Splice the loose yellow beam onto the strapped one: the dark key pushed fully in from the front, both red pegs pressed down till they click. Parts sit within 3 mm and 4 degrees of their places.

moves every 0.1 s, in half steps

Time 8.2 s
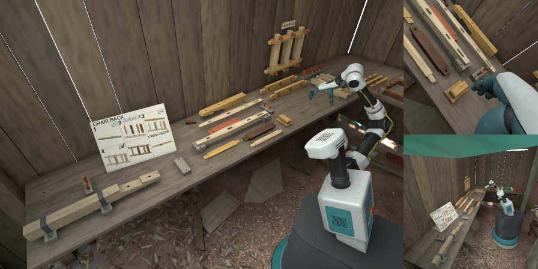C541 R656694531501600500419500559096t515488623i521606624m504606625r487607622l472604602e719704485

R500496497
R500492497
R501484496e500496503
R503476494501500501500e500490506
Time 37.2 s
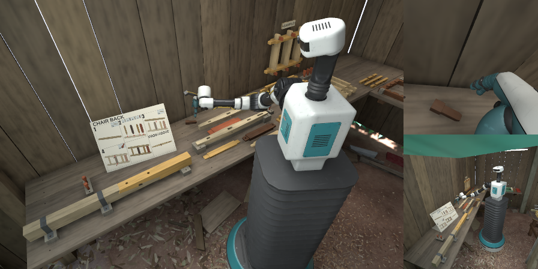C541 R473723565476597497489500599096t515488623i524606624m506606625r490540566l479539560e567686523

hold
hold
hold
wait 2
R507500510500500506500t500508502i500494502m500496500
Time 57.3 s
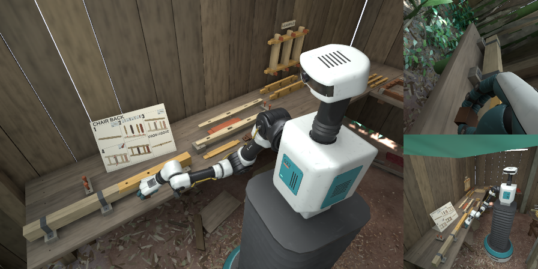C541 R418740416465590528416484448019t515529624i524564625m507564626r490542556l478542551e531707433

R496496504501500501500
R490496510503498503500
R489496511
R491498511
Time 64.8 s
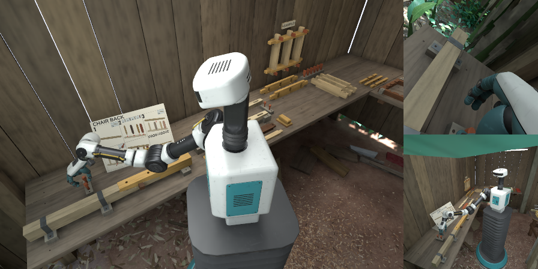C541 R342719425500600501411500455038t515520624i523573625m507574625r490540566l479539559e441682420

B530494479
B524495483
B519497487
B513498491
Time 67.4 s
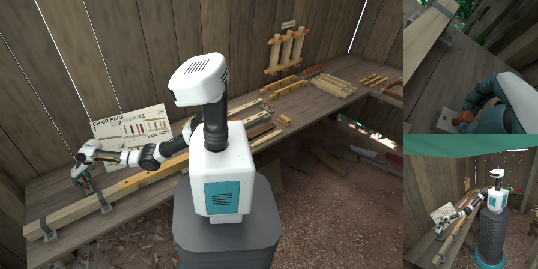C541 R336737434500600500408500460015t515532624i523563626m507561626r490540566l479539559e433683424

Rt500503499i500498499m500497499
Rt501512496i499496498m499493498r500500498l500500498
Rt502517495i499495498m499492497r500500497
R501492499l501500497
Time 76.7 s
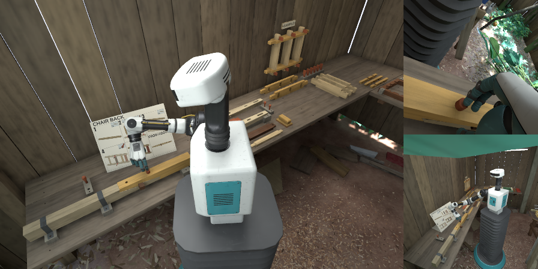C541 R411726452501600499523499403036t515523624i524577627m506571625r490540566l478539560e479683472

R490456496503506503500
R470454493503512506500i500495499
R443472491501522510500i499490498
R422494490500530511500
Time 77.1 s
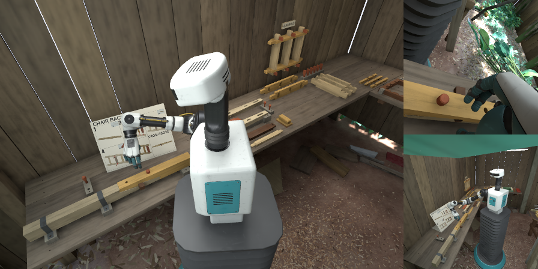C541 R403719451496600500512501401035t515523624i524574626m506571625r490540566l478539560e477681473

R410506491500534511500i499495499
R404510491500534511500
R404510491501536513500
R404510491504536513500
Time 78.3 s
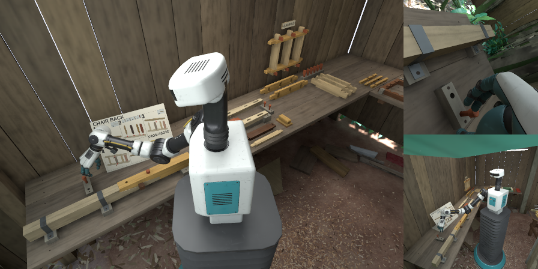C541 R343727446479596517440501420034t515522624i523571625m506571625r490540566l478539560e442688437

R418508491508532509500
R434506493508526509500
R451504496507520507500
R469502497504512504500
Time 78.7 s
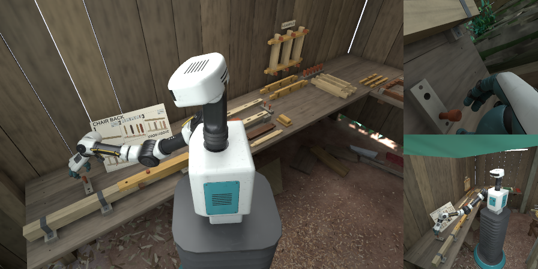C541 R331729445479594525428502430034t515522624i523571625m506571625r490540566l478539560e432681428

R486498497503506503500
R499496499
hold
hold
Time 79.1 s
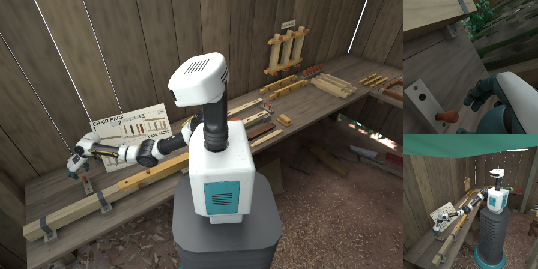C541 R329729445478594526426502432034t515522624i523571625m506571625r490540566l478539560e431680426

hold
hold
R504496499
hold
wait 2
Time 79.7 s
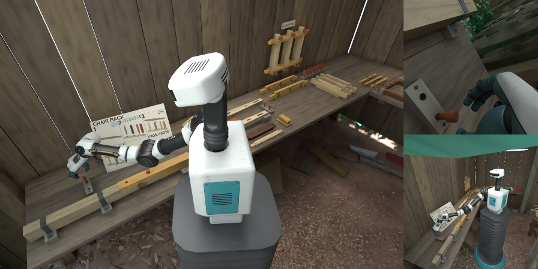C541 R329729445478594526427502432034t515522624i523571625m506571625r490540566l478539560e431680427

R503512497499500501500
R504528496497498503500
R504534496
R504526496
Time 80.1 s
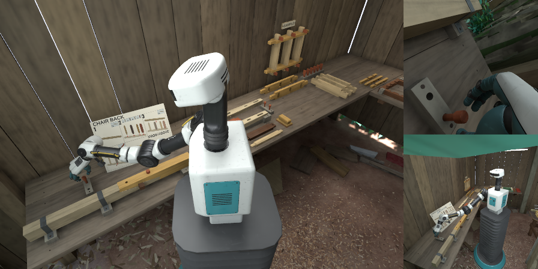C541 R330734445477594525427500432034t515522624i523571625m506571625r490540566l478539560e431681427

R503514497
R503502497
hold
hold
hold
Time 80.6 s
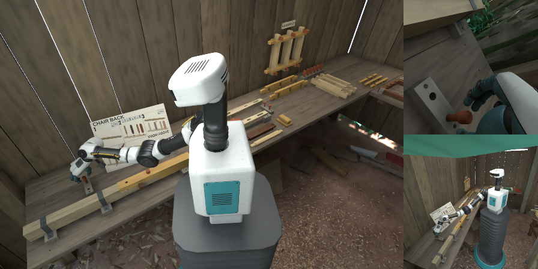C541 R330736445477594525427500432034t515522624i523571625m506571625r490540566l478539560e431681426

Rt500511500i500489500m500488500
hold
Rt500511500i500488500m500488500
Rt500502499i500498499m500499499
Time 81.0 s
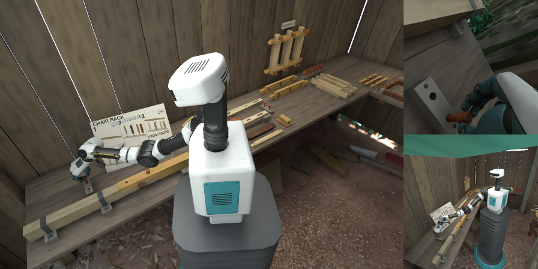C541 R330737445477594525427500432015t515531625i524561626m506561626r490540566l478539560e431681426

Rt501509497i499496499m500497498r500500498l501500498
Rt501518494i499493497m500493496r500500497
Rt502520493i498491497m500491496l501500497
Ri498490497m499490496r500500497
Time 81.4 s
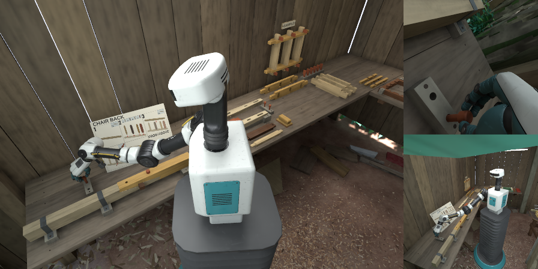C541 R330737445477594525427500432012t516534624i524561625m507561625r490540563l479539557e431681426

R504486499i498489497r500500497l501500497
R504470499
R504456499t501518494i499489496m500490496r500500497l500500498
R504448499l500500498
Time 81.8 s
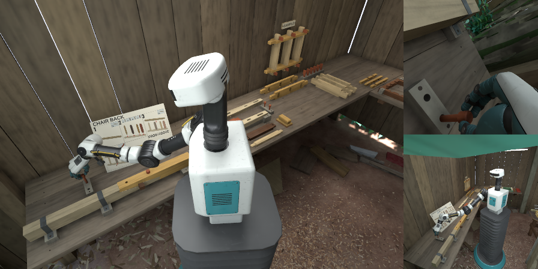C541 R330732445477594525427500432012t516534624i524560626m506560625r490540560l479539555e432682427

R503438497
R501422499i498491497r500501498l500501498
R510408496500498500500
R525402494500494500500
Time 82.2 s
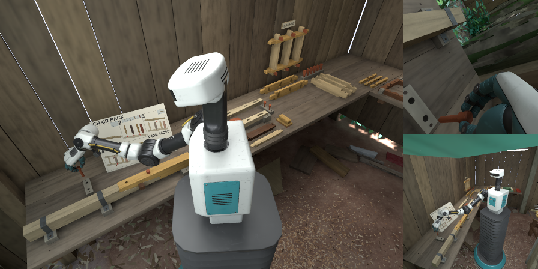C541 R330717445476594525427500431012t516533624i524560625m506560625r490541558l479540552e432681428

R552422487500488500500r500501498l500501499
R583456482500480500500
R605484478500476500500
R612494476500476500500r499502499l500501499
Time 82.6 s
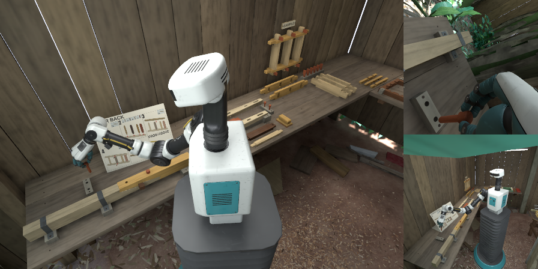C541 R345707442473594522436500423012t516533624i524560625m506560625r490542556l478541551e442689435

R612496473499478499500
R612498473500480497500
R610496475500482497500
R609496476499484499500
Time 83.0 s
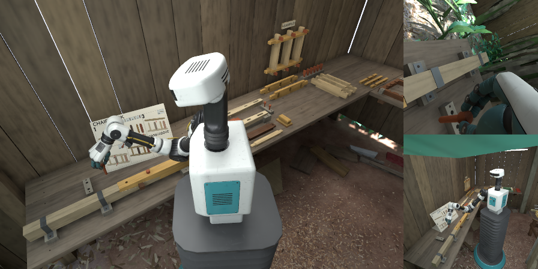C541 R370706437470594519449501414012t516533624i524560625m506560625r490543556l478542551e461697446

R603496476499488499500
R596498478499490499500
R581504479499492499500
R559518483
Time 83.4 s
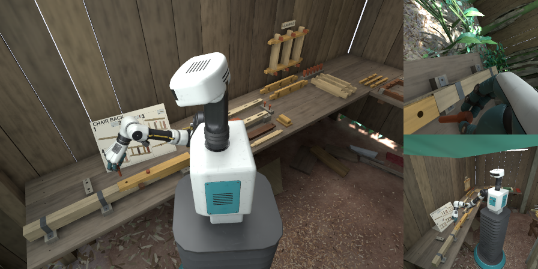C541 R386706433469594517454500411012t516533624i524560625m506560625r490543556l478542551e479694462

R538530487499498499500
R517536492
R504528496
R500514497
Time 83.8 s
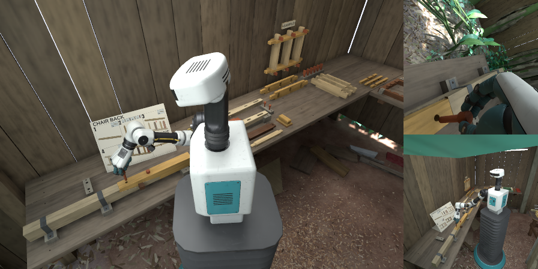C541 R392713432469594516455500411012t516533624i524560625m506560625r490543556l478542551e487694463

hold
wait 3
R499498499
R497498497
hold
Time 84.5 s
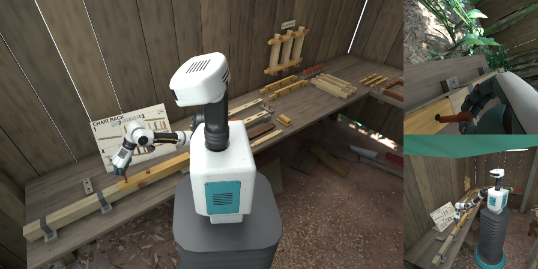C541 R391713432469594516455500411012t516533624i524560625m506560625r490543556l478542551e487694463

R499498496
hold
hold
hold
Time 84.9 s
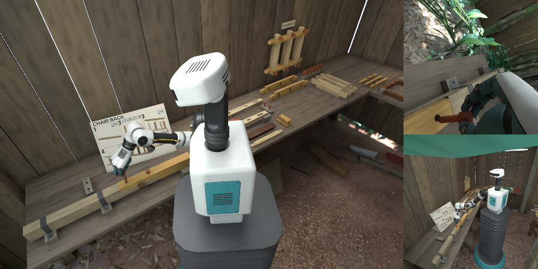C541 R391713432470594516455500411012t516533624i524560625m506560625r490543556l478542551e486695462

R497500497496498496500
R494504497493498493500
R496508499
R499510499497500497500
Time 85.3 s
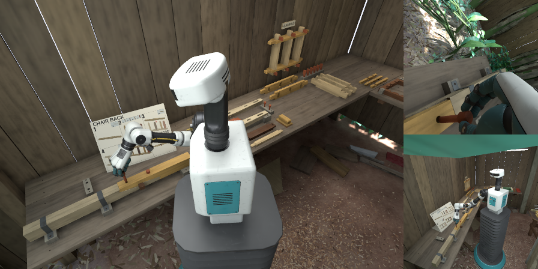C541 R391715432472595512456499410012t516533624i524560625m506560625r490543556l478542551e485694462

R500510497
R500508497
R501510496
R500510497
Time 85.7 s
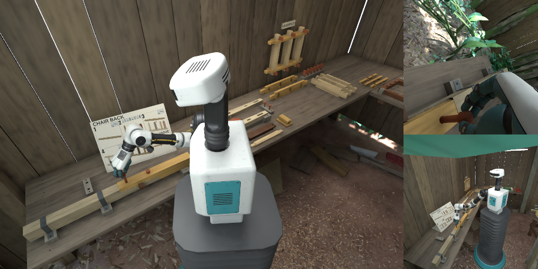C541 R391718431473596512456498410012t516533624i524560625m506560625r490543556l478542551e486695461

R500510497
R499508499
R500508497
R500508497
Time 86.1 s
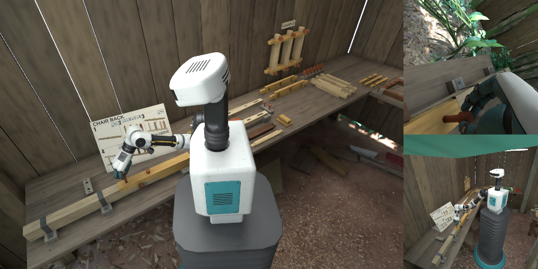C541 R391720432473596512456499410012t516533624i524560625m506560625r490543556l478542551e486697460

R500508497i498490496
R500508497
hold
R501502499
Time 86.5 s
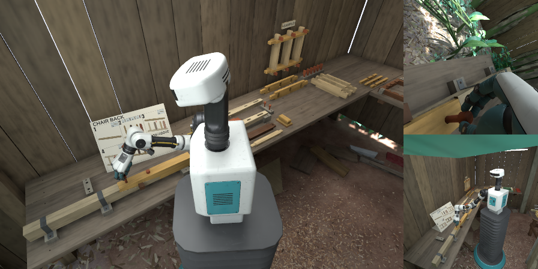C541 R391721431473596512456498410012t515533624i524559625m506560625r490543556l478542551e486698459

hold
hold
hold
R503500494
R504500490
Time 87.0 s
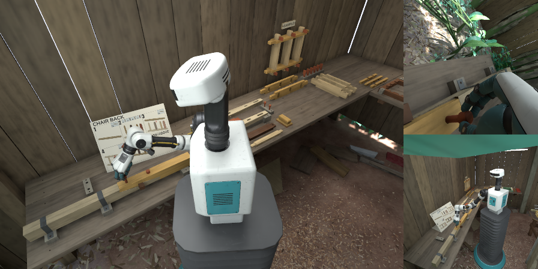C541 R391721431473595512456498410012t515533624i524559625m506560625r490543556l478542551e487698459

R504500490
hold
hold
hold
R503500492
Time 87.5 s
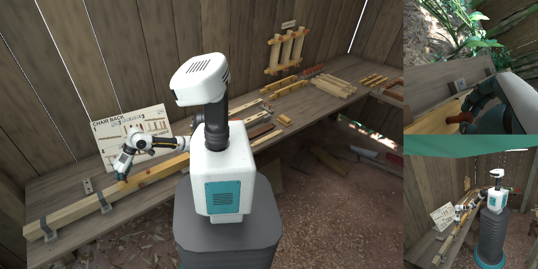C541 R391721431473595512455499410011t515533624i524559625m506560625r490543556l478542551e487698458

R506500489
hold
Rt504520493i498492497
hold
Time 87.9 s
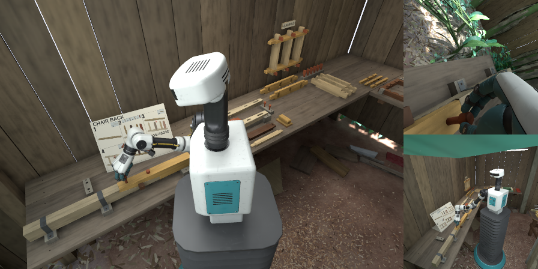C541 R392721430473595512455499411011t514533624i523558624m506560625r490543556l478542551e487699457

hold
R497500500
R493500507
R494500508
